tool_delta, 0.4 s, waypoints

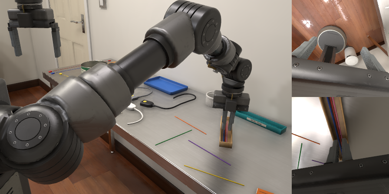R 280 442 772, 0 100 0, 96 0 -28, 9. L -317 176 740, 0 100 0, 99 0 -11, 110. Camera 484, 0 40 92, 100 0 0

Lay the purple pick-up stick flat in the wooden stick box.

R446485480500500454501 L500500500
